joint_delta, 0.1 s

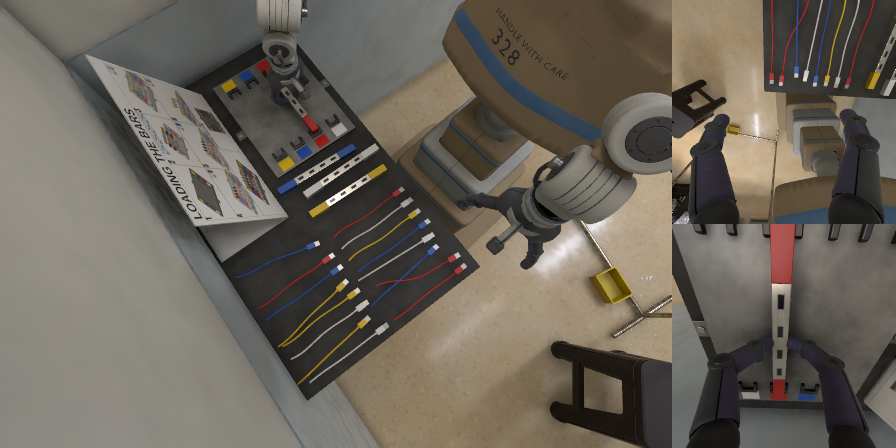R joints 107 47 -122 95 -72 5 143, 400 -399 35, -1 -9 -100, 99 -10 0, 11, tips 0 -19 146, 0 9 146. L joints 139 17 -115 102 -70 41 -98, 373 167 250, 0 0 -100, 0 -100 0, 126, tips 0 75 146, 0 -74 147. Torso joints 438. Base. Camera 675 87 860, -17 -18 -97, -75 66 0

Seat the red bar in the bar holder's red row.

R494499500496504497498489t500526487i500464475 B500500500
